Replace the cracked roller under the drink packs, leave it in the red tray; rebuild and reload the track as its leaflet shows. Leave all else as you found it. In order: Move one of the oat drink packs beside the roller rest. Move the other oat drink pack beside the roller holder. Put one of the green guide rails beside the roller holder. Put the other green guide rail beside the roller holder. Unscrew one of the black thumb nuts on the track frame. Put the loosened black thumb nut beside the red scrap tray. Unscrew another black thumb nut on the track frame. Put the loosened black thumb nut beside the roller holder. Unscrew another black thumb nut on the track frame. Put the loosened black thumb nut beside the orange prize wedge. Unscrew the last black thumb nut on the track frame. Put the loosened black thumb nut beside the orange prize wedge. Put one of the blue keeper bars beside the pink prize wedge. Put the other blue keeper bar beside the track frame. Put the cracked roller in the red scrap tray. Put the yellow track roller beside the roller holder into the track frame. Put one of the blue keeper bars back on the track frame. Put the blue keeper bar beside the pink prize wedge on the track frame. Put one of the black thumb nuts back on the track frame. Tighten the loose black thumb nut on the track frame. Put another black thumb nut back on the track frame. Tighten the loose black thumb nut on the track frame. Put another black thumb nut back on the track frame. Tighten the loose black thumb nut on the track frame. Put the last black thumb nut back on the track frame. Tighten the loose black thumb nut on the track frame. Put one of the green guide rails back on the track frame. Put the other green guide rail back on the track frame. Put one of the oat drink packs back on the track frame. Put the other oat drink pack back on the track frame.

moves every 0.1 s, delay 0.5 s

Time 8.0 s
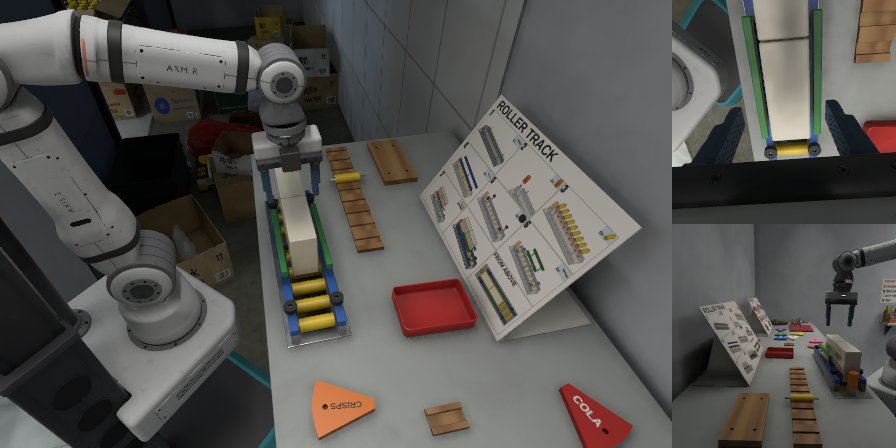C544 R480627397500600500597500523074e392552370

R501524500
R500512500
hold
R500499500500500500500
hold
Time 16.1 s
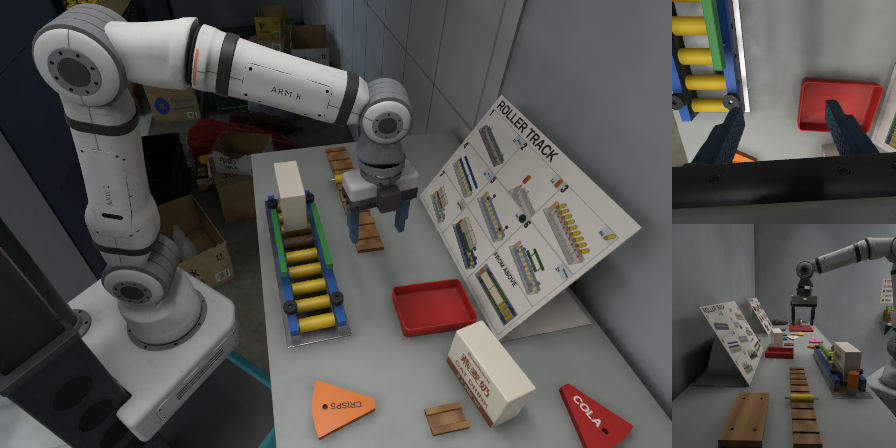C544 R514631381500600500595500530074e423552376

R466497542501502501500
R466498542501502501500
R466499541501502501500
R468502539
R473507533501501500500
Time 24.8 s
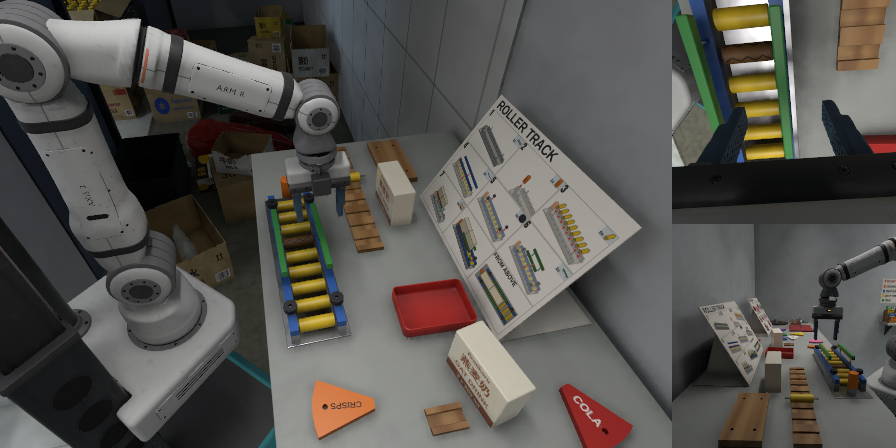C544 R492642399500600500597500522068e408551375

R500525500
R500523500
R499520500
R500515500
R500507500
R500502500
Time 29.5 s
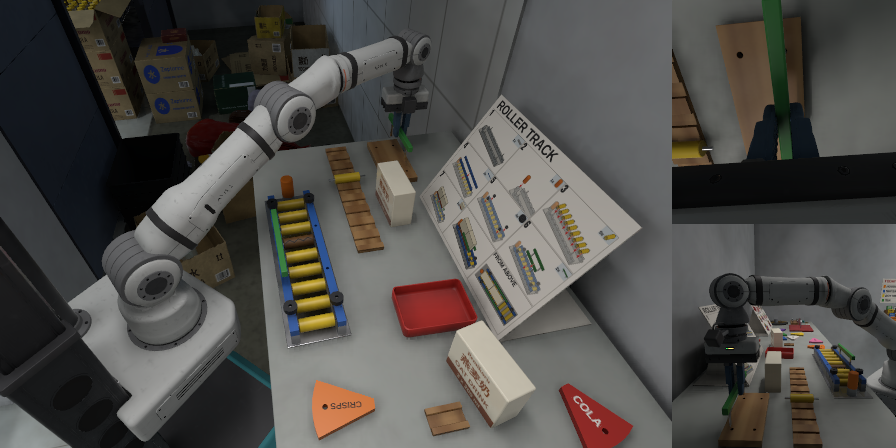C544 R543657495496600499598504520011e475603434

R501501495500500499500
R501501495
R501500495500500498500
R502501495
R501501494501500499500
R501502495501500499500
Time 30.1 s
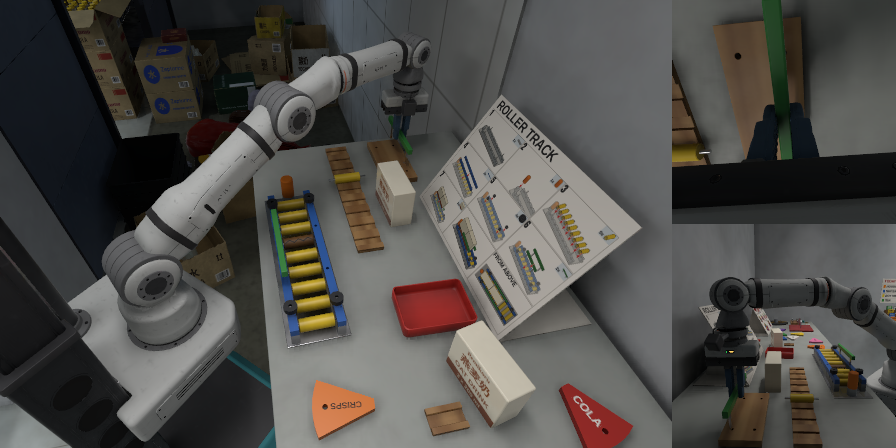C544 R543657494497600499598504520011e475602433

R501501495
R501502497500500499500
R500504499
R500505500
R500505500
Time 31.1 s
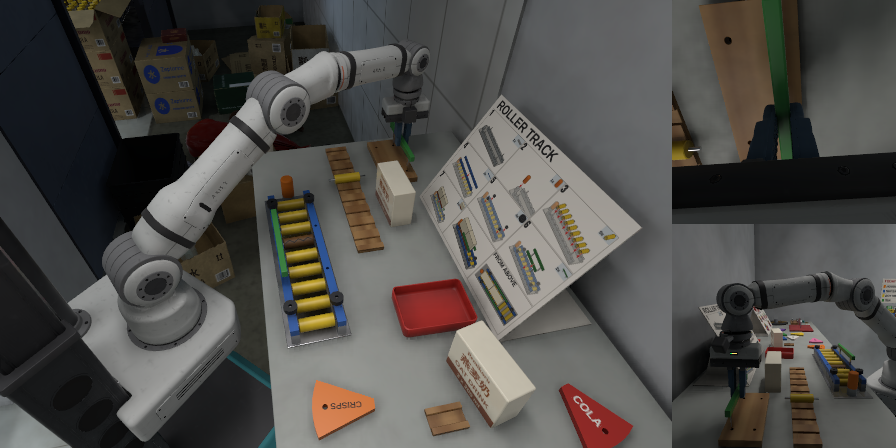C544 R544660490500600500598500520011e473596430

R500505500
R500504499
R500504499
hold
R500500500
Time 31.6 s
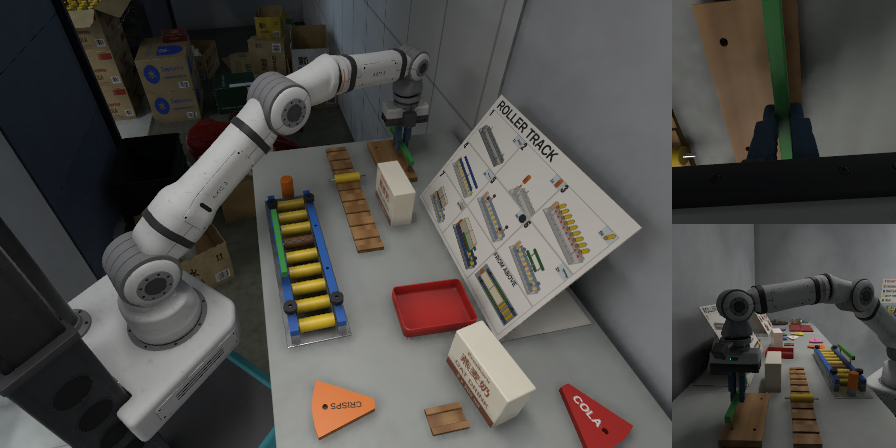C544 R544663490500600500598500520011e473597430

hold
hold
hold
hold
hold
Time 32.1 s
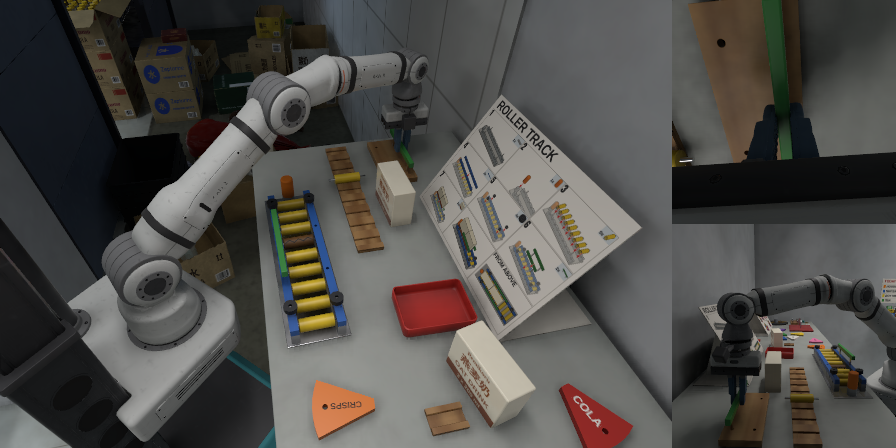C544 R544664490500600500598500520011e473597430

R500500500500500500521
hold
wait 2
R500498499
R500487499
R499475499
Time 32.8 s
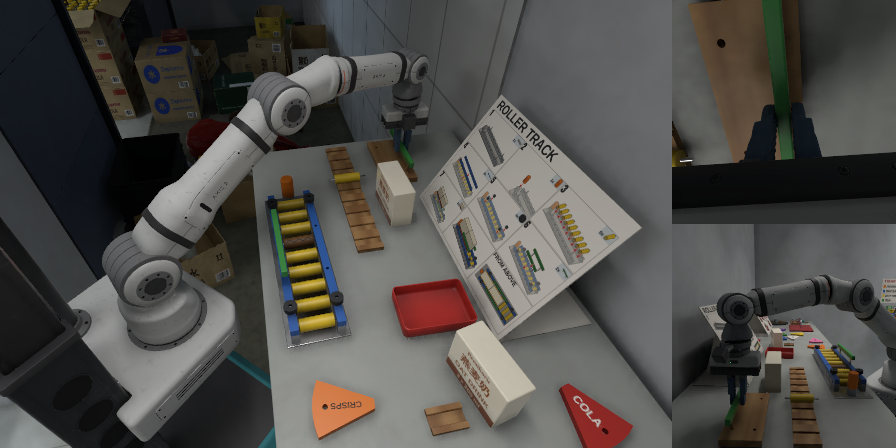C544 R544665490500600500598500520023e473597430

R493471492
R486474482
R478478471
R472482464
R469485461
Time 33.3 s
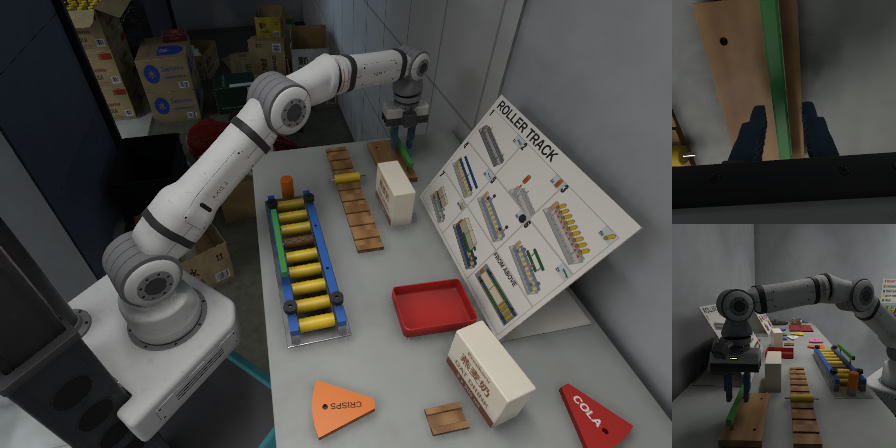C544 R544659490500600500598500520032e473596430

R468487460
R468489459
R468490459
R468490459499499501500
R469491459
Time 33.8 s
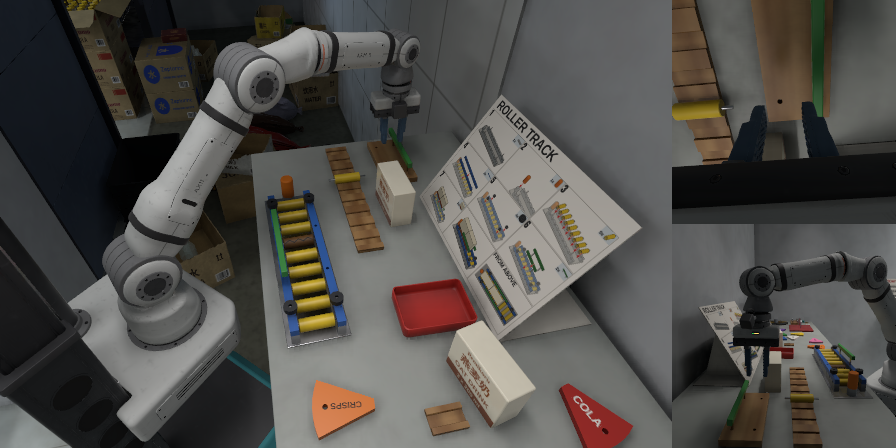C544 R532648474501600500598499520032e460575416

R469491459
R468491459500500500500
R468491459
R468492459
R468493459
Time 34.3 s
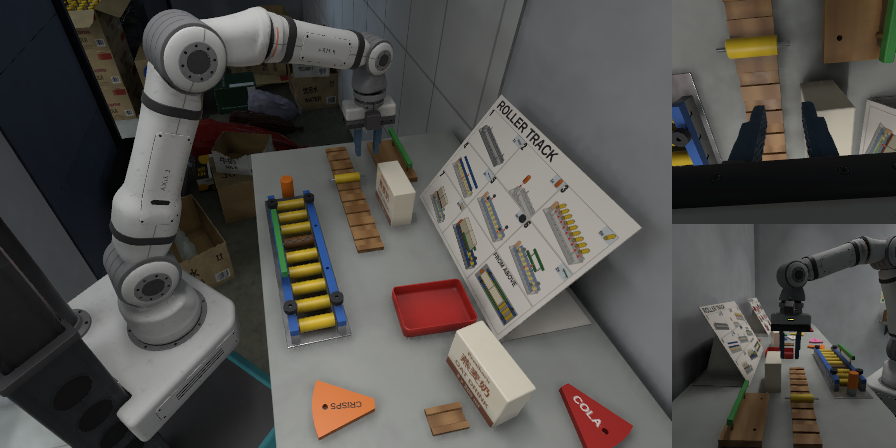C544 R515643452500600500598500521032e442559399

R468493459499499501500
R468493458
R469494458
R468496459
R468497459
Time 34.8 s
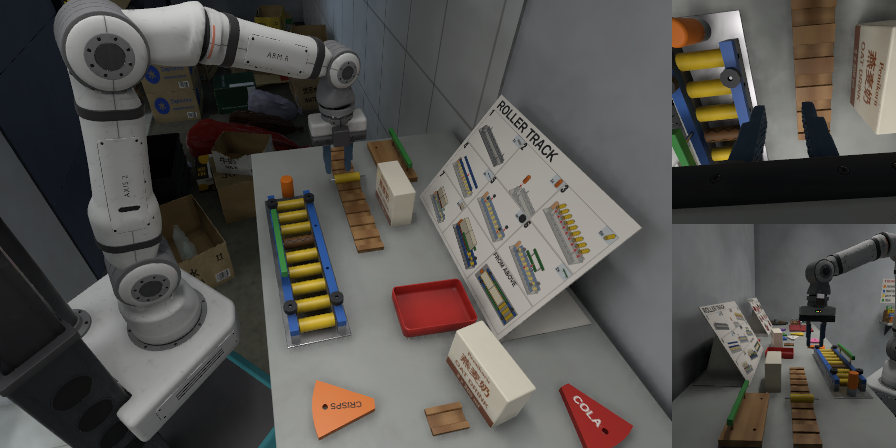C544 R497639429500600501598499521032e421552382

R470500461
R473503464499499500500
R481510474
R488515484
R495512492
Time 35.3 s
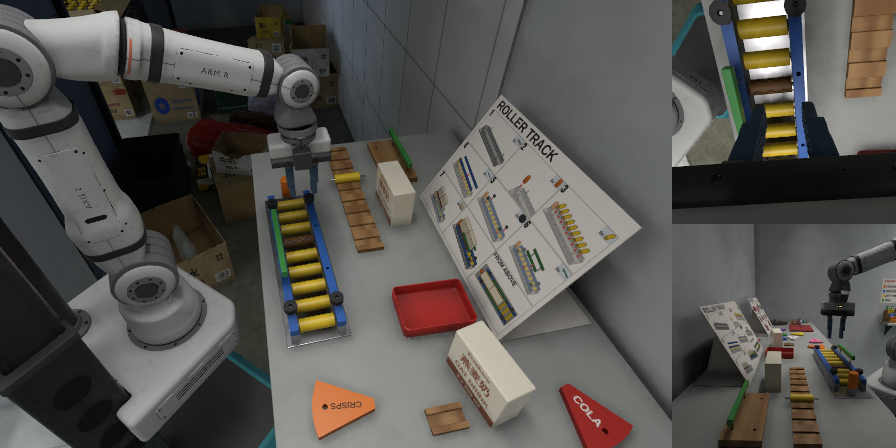C544 R480636406500600501598500522032e398552370

hold
hold
hold
R501511500
R502522499
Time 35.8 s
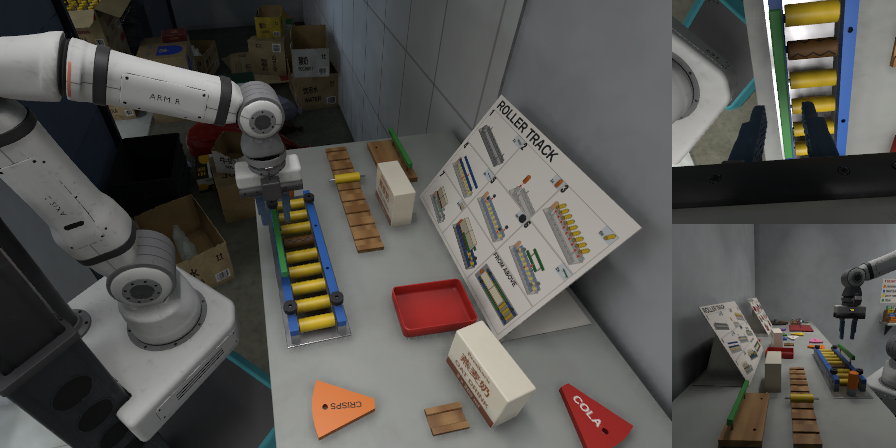C544 R470642394500600500597500522032e386554368

R502526499
R501525500
R500521500
R500516500
R500508500
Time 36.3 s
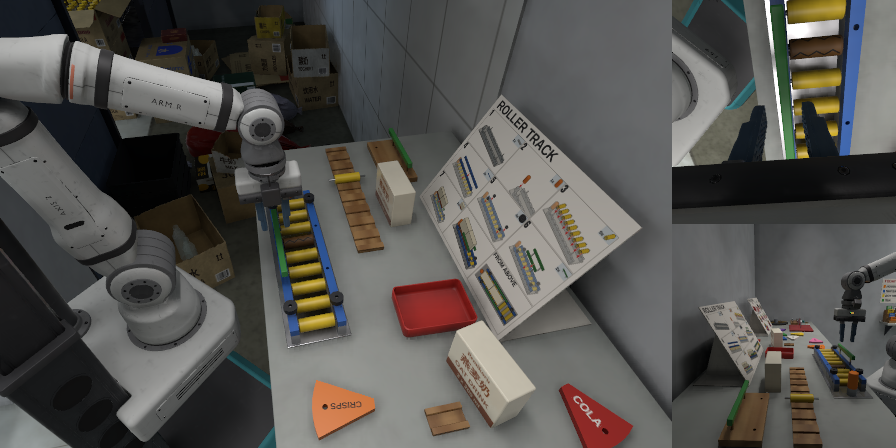C544 R471646394500600500597500522032e388553368

R500503500
hold
hold
R500499500500500500468
hold
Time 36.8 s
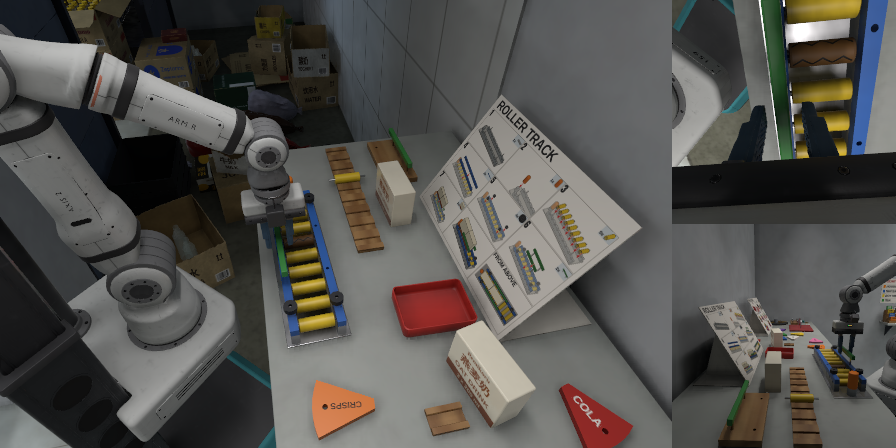C544 R471656394500600500597500522032e393552370

hold
hold
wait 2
R500498500
R500486500
R501474502
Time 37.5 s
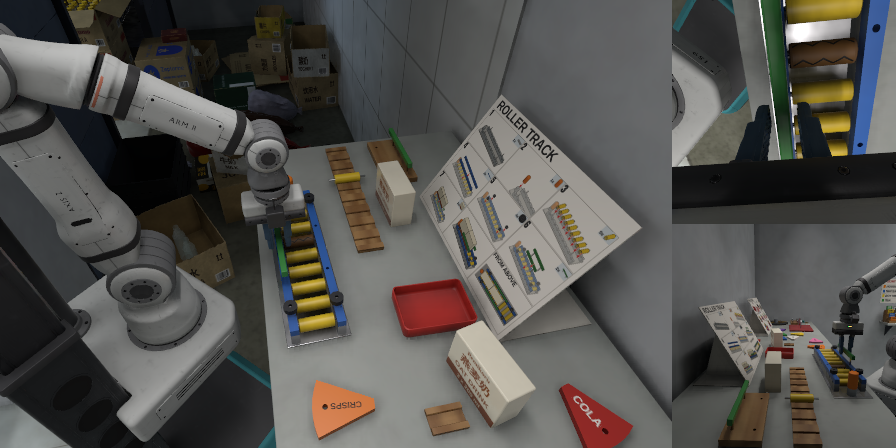C544 R471656394500600500597500523015e393552370

R506470509
R512472517
R519477528
R524481537
R527484541501501501500
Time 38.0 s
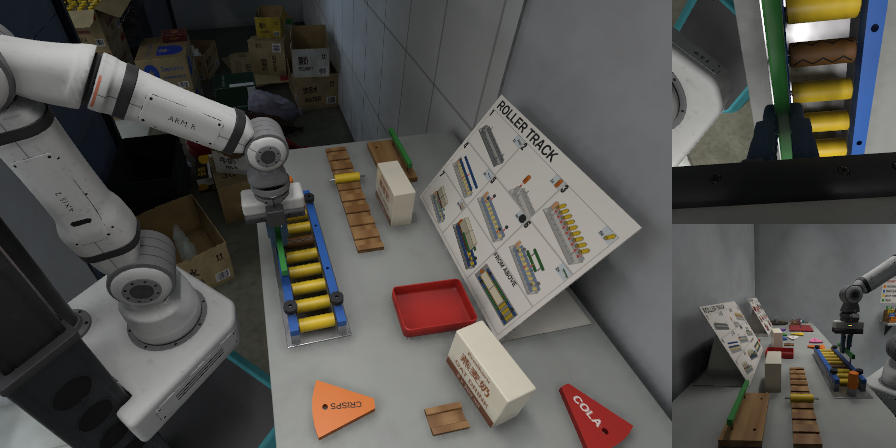C544 R471652394500600500597500522011e390553369

R527485542
R527486542
R528487542500500500500
R528489543
R528489543
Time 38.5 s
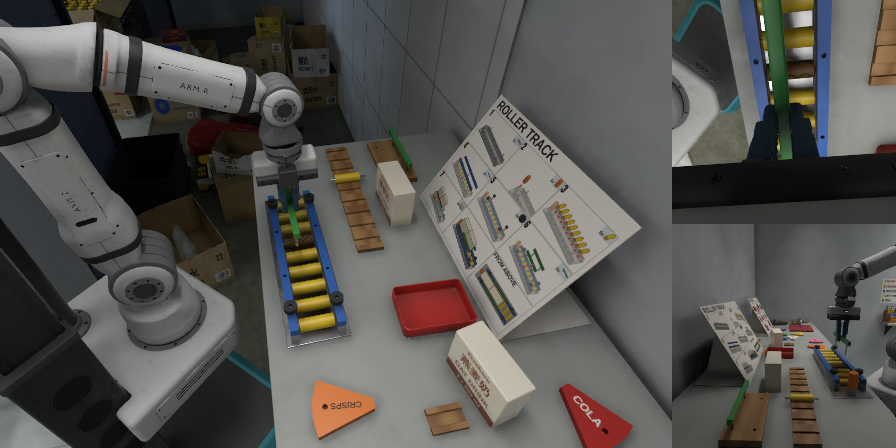C544 R480639408500600499597500522011e402551372

R528490542501500500500
R528491542
R528492543500500501500
R528493543
R529496543501501500500
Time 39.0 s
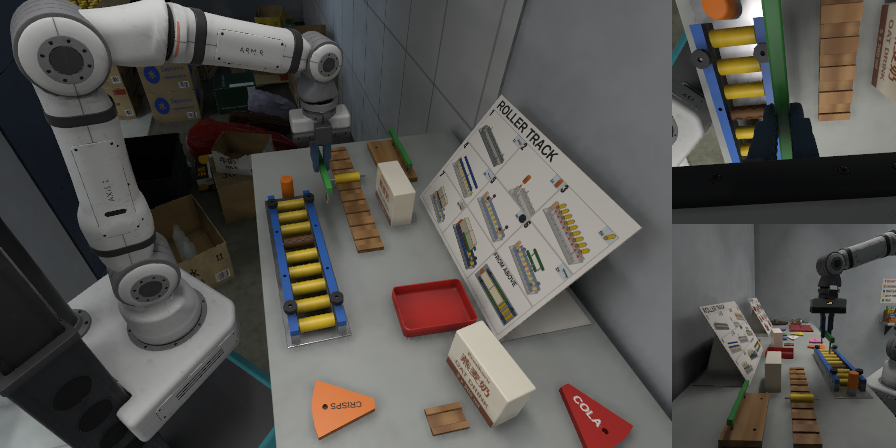C544 R495632431499600499598501522011e422552383

R528498543
R528501543
R528506542500500500500
R527513541
R525521538
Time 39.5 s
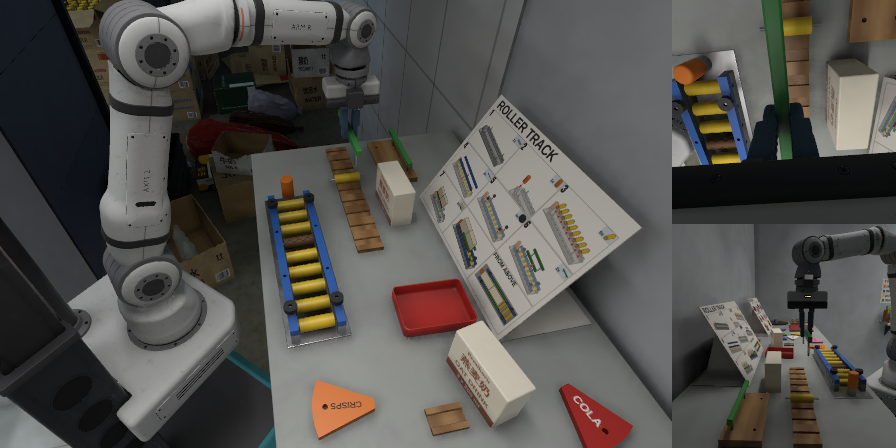C544 R510628455498600499598503521011e441559400

R521531531500500500500
R516539524
R511542515501501500500
R506539508
R502532503
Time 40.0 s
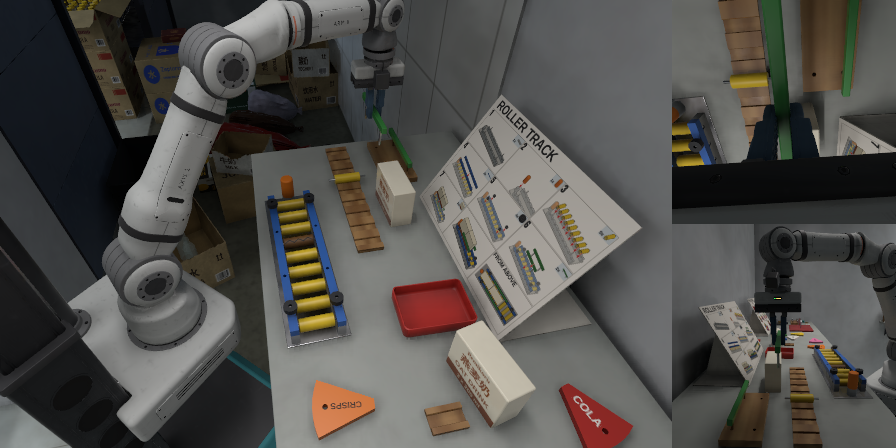C544 R525631478497600499598503520011e458575419

R500524501500500500500
R500512500
R500503499
hold
hold
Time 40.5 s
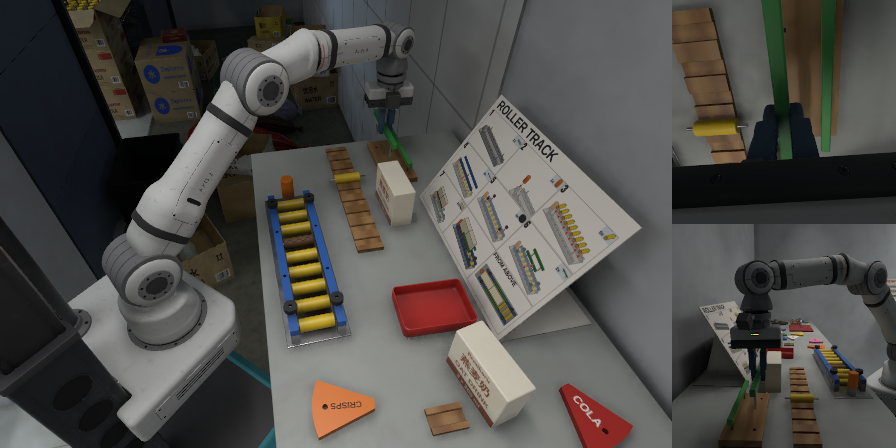C544 R532652488497600499598504520011e465585426

hold
R500501500500500499500
R500502500500500498500
R500503500501500498500
R500502500501500498500
R500503499
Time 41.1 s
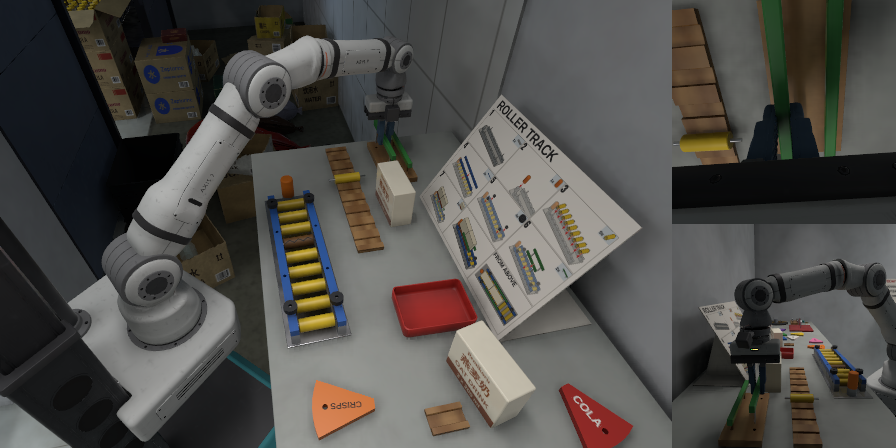C544 R532657488497600499598504520011e465585426

R499504500
R500505500
R500505500
R500505500
R500505500
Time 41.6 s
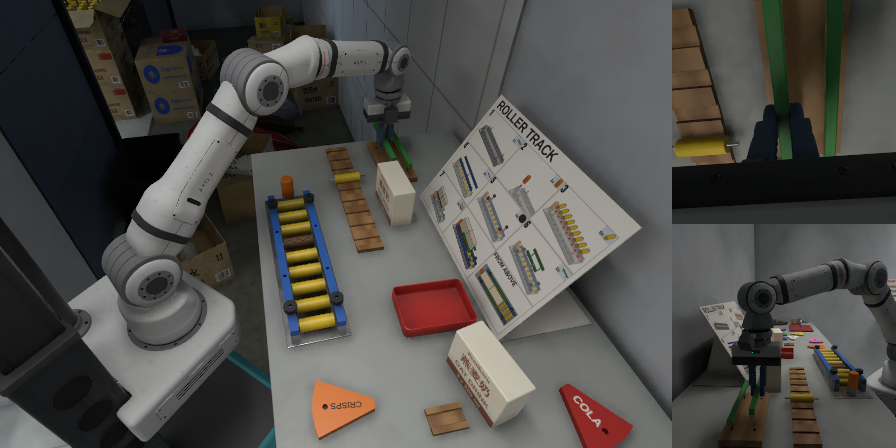C544 R532659488500600500598500520011e464584426

R500505500
R500505499
R500505499
R500504500
R500504500
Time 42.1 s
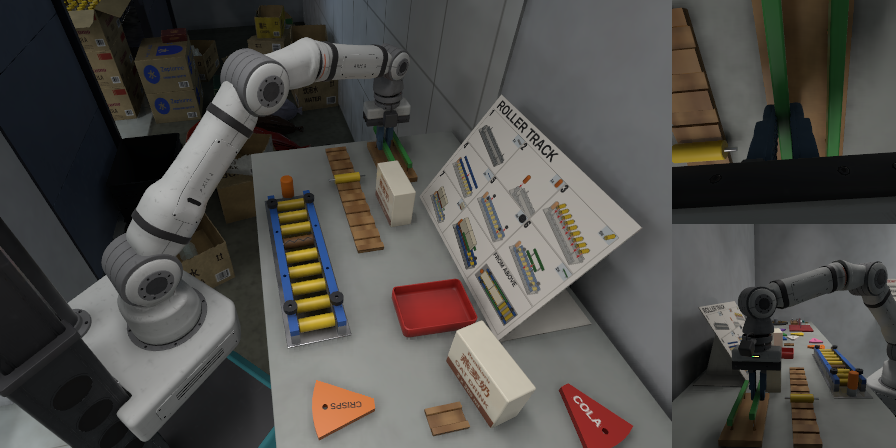C544 R532662488500600500598500520011e465585426

R499505500
hold
R500500500
hold
hold
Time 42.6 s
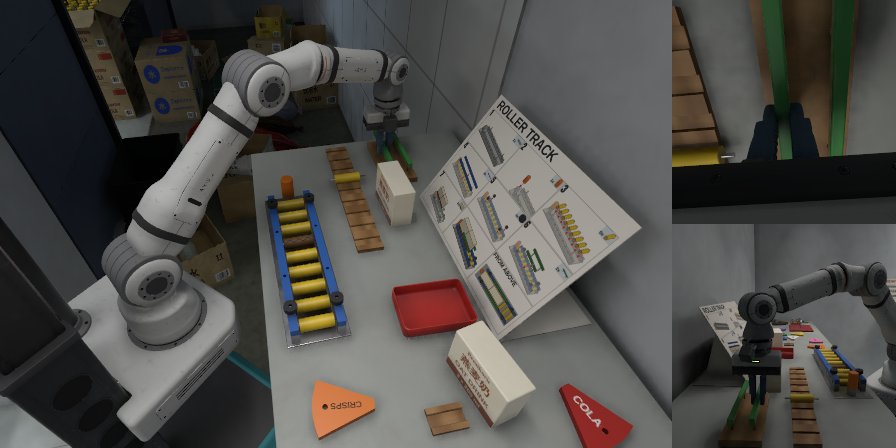C544 R532664488500600500598500520011e465585426

hold
hold
hold
R500500500500500500527
hold
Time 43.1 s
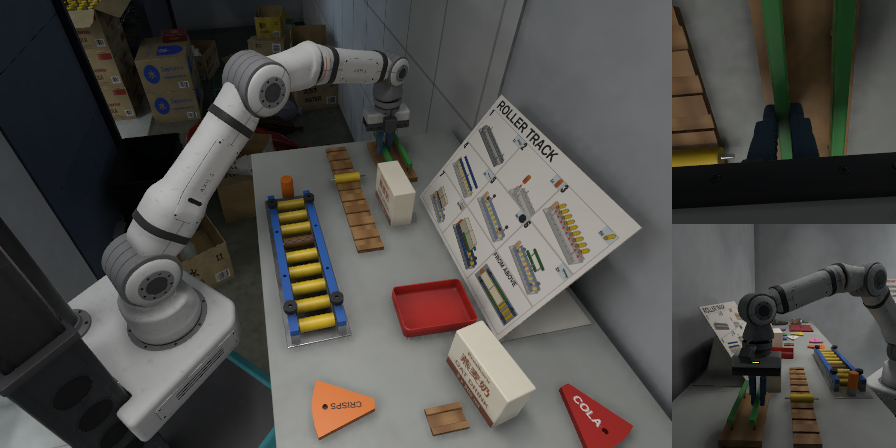C544 R532664488500600500598500520011e465585426

hold
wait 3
R500498500
R499487500
R499474499
R493470493500502500500
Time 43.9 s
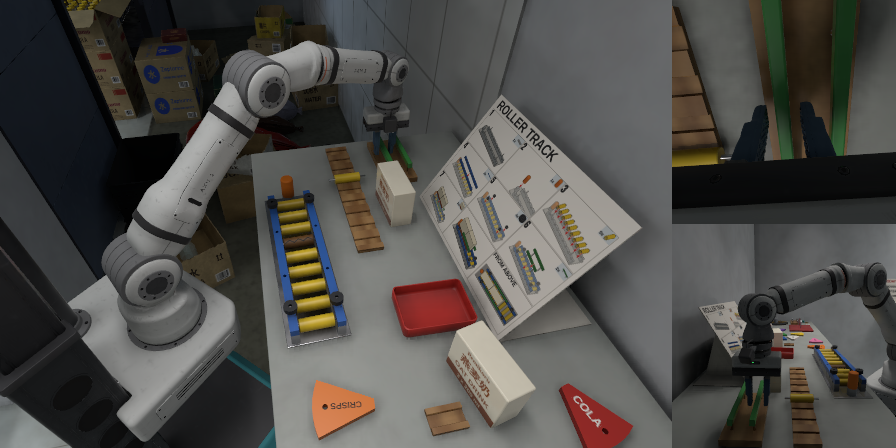C544 R532665488500600500598500520038e465585426

R486474484500504500500
R477479475500505500500
R471484468500506500500
R468489464500507500500
R467492463500507500500
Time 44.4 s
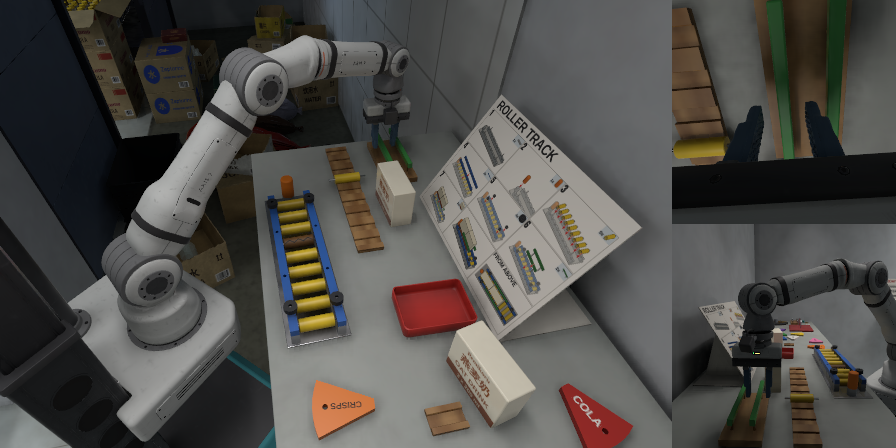C544 R531656487500600500598500518038e463582424

R466494463500507500500
R466495463500507500500
R466496463499506501500
R466497463499506501500
R467499463500507500500
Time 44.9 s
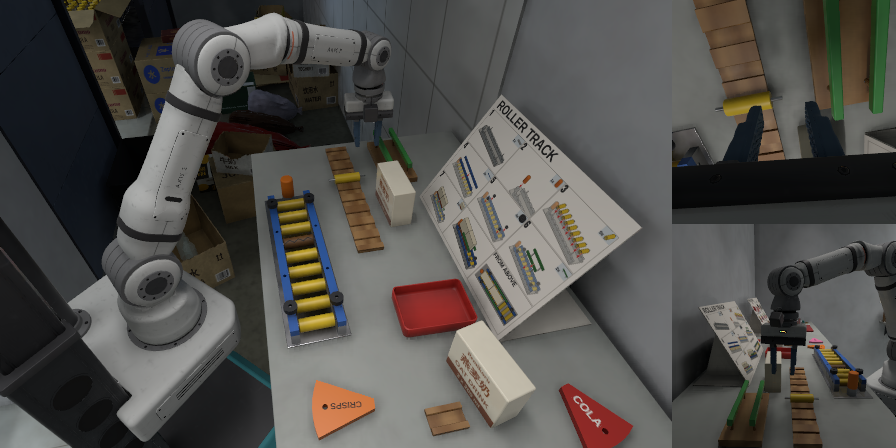C544 R515648470500600500600500507038e448565409

R467501463500507500500
R468504465499506501500
R471508469499506501500
R479515477500505500500
R488519487500504500500
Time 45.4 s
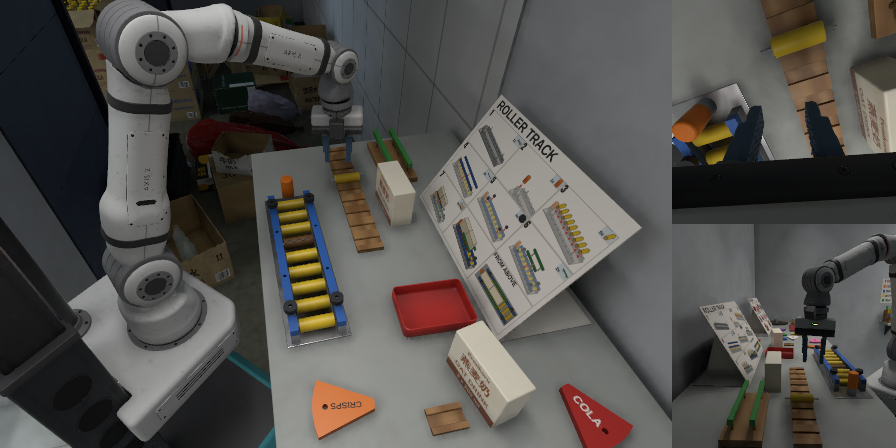C544 R497647449501600501600499494038e430555393

R495514495
hold
hold
hold
hold
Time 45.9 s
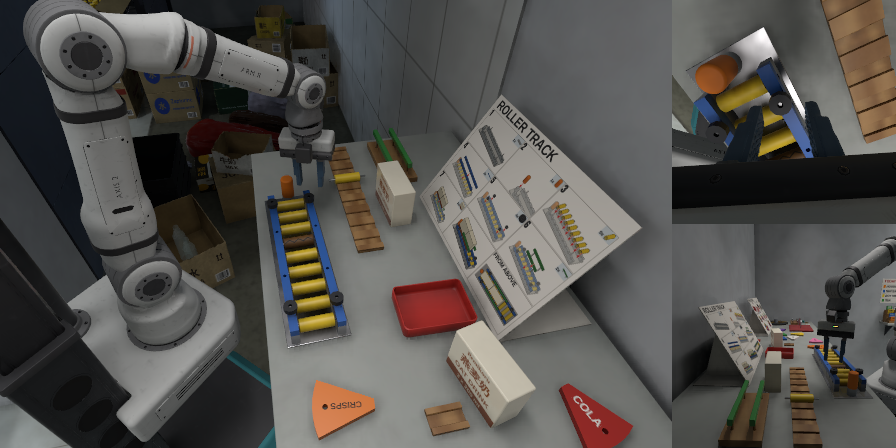C544 R484653435501600501599499484038e419552383

hold
R500509499
R500517499
R500518500
R500515500
R500508500
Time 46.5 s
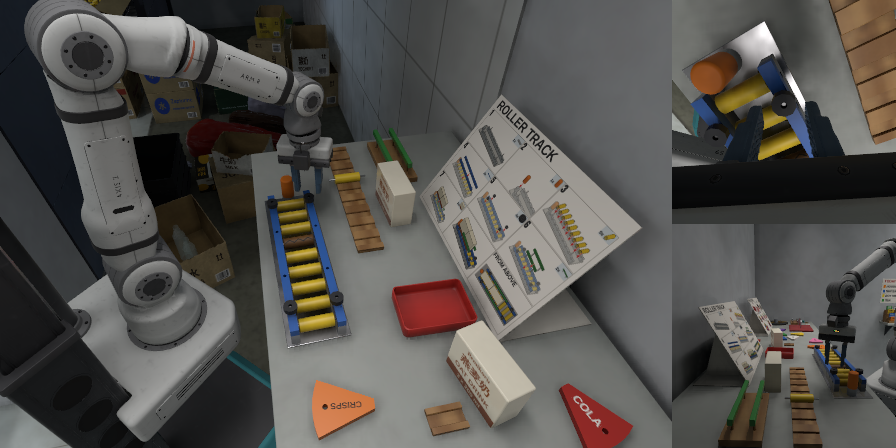C544 R484654434500600500599500484038e419552383

hold
hold
R500500500
R500500500500500500476
hold
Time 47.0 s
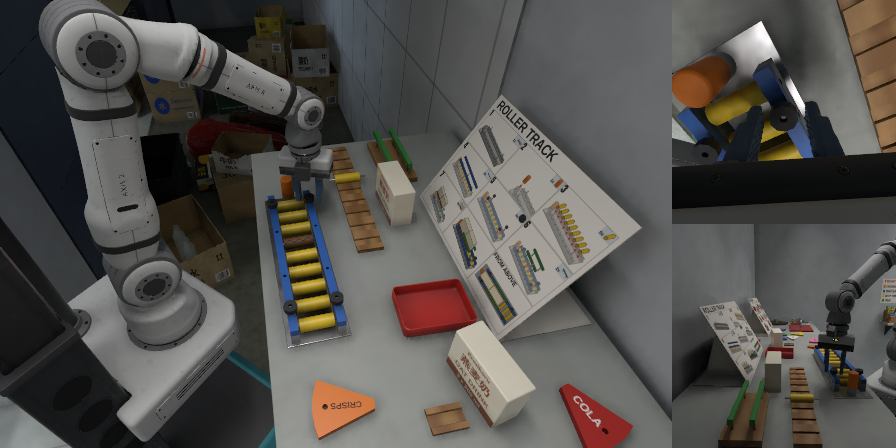C544 R484662434500600500599500484038e422552385

hold
hold
hold
hold
R501500500500497500500
R501500500500478500500
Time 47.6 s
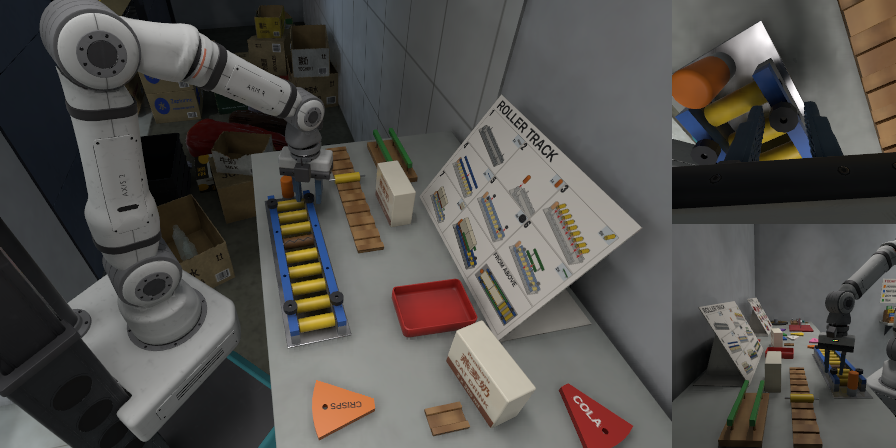C544 R484662434500600500599500484027e422552385

R501500500500457500500
R501500500500448500500
R501500500500446500500
R501500500499446499500
R501500500499446499500
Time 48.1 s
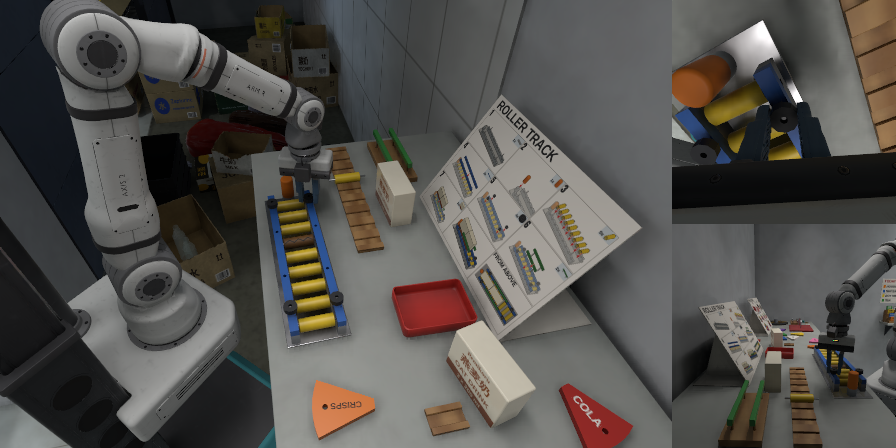C544 R484662434500600500600500497023e422552385

R501500500500446499500
R501500500500446499500
R501500500500446499500
R501500500500446499500
R501500500500446499500
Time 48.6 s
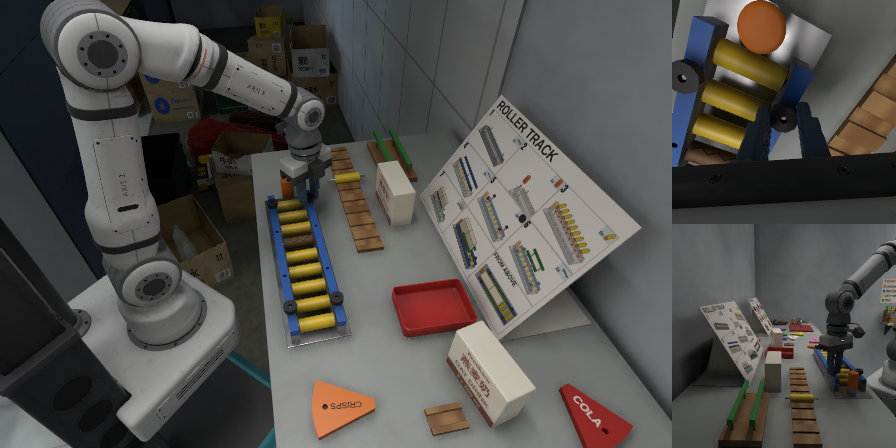C544 R484662434500600500557500582023e422552385

R501500500500446499500
R501500500500447499500
R501500500500447499500
R501500500500446499500
R501500500500446499500
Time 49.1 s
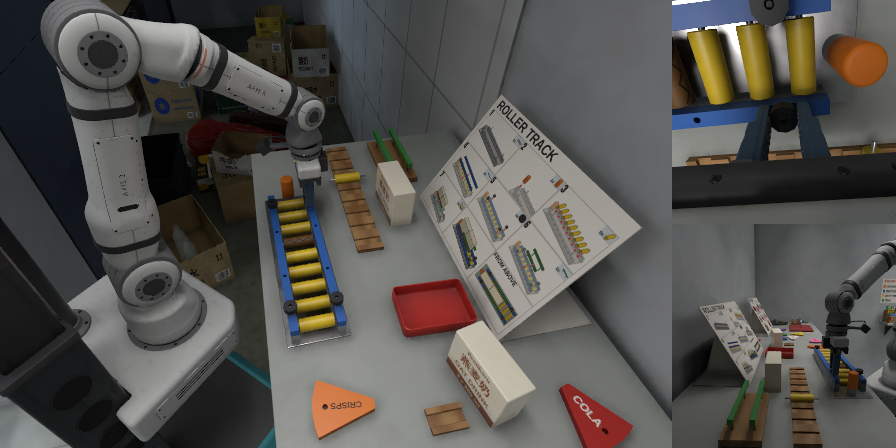C544 R483661434499600500460500592023e422552385

R501500500500447499500
R501500500500447499500
R501500500500446499500
R501500500500446499500
R501500500500447499500
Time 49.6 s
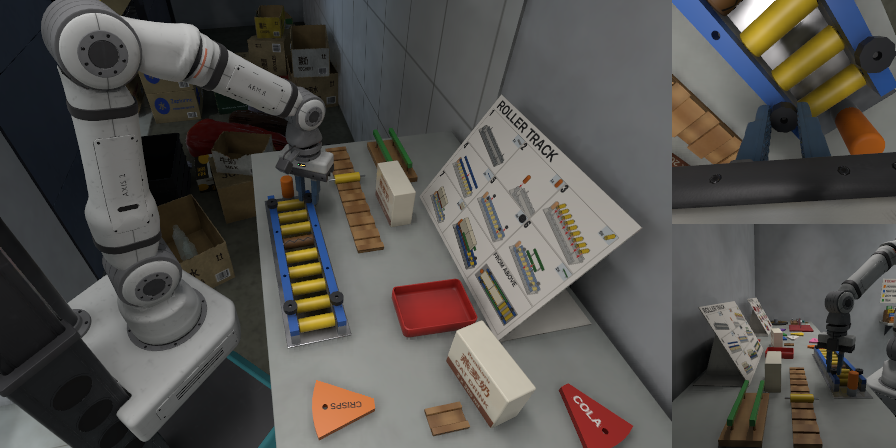C544 R484661434499600500401499515023e423552386

R501500500501447499500
R501500500501446499500
R501500500500446499500
R501500500500447499500
R501500500501450499500
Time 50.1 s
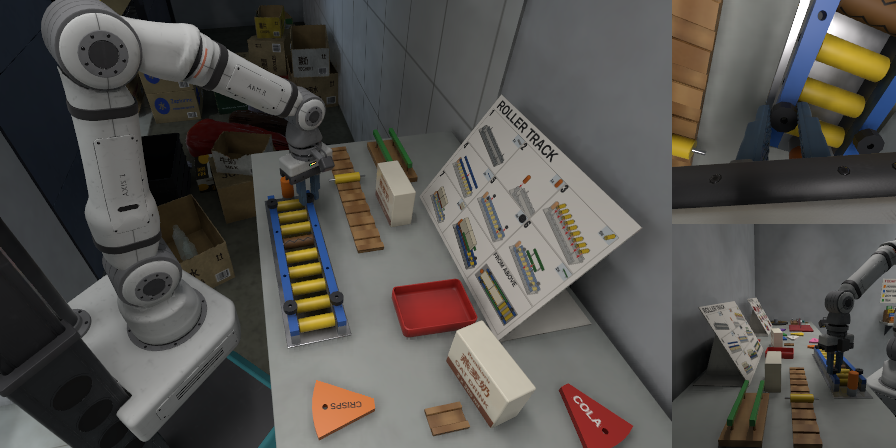C544 R484661434499600499434499425023e423552386

R501500500501469499500
R501500500500489500500
hold
hold
R500500500501501500510
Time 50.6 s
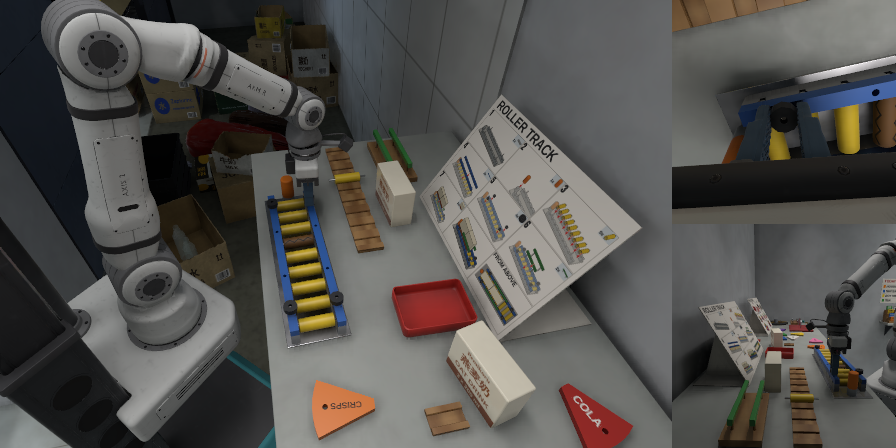C544 R484661434500600500527500404023e422552386

hold
R500500500500500500500
R500500500
R500500500500504500500
R500500500500522500500
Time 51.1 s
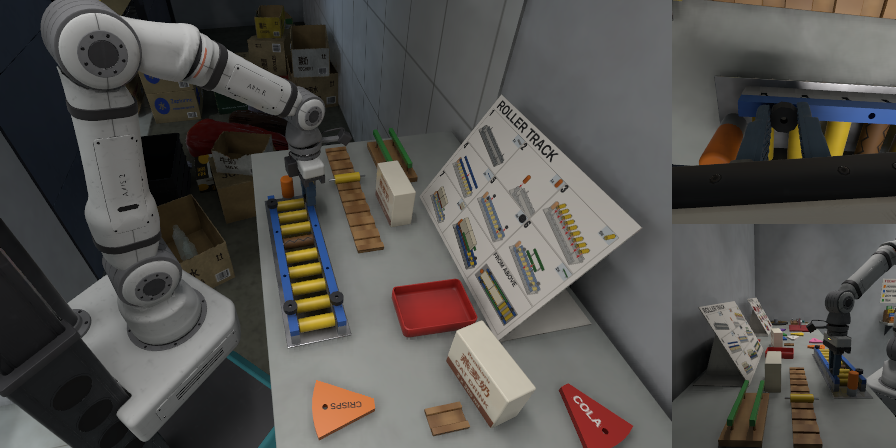C544 R484661434500600500537500407024e422552385

R500500500500541500500
R500500500500550500500
R500500500500552500500
R500500500500552500500
R500500500500552500500
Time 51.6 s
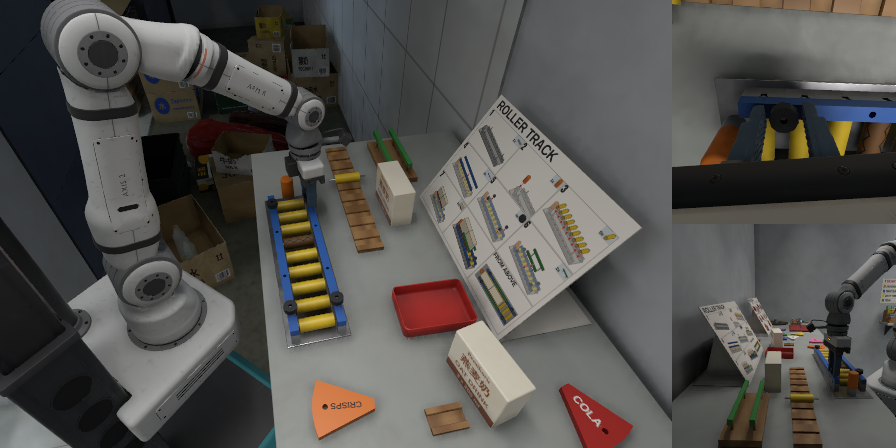C544 R484661434500600500523500403033e422552385

R500500500501552500500
R500499500501552500500
R500499500500552501500
R500500500500552501500
R500500500500552500500
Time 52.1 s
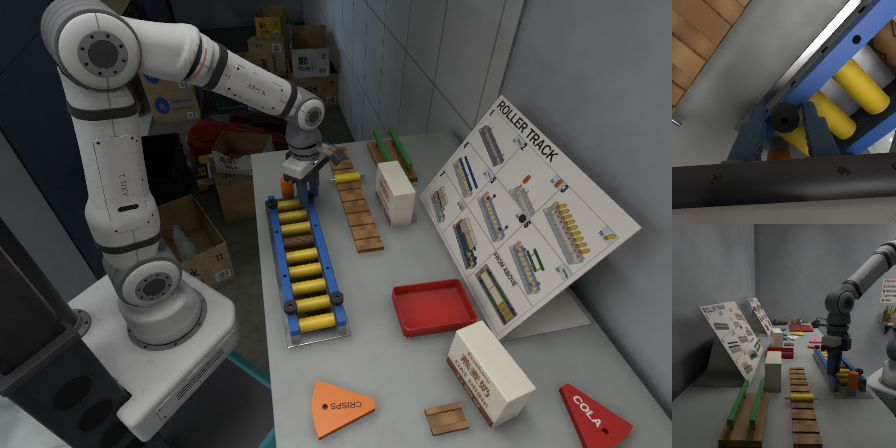C544 R484661434500600500433500426033e422552385

R500500500500552500500
R500500500500552500500
R500500500500552500500
R500500500500552500500
R500500500501552501500
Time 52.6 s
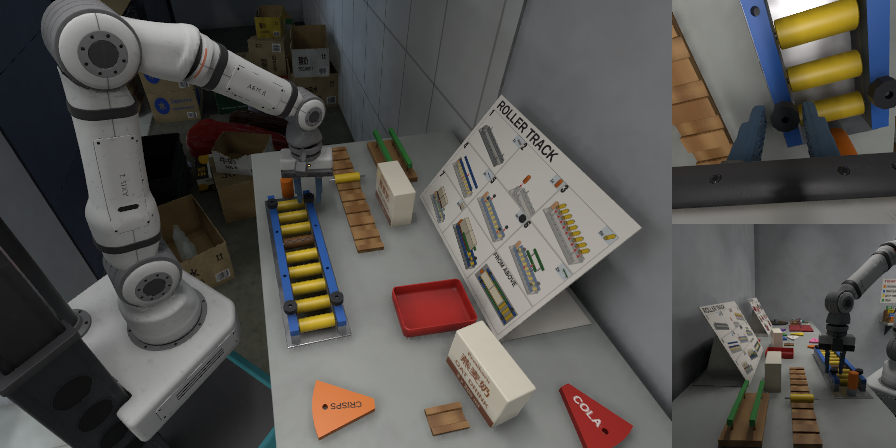C544 R484661434500600500401500514033e422552385

R500500500501552501500
R500499499500552500500
R500499500500552500500
R500500500500552500500
R500500500500552500500
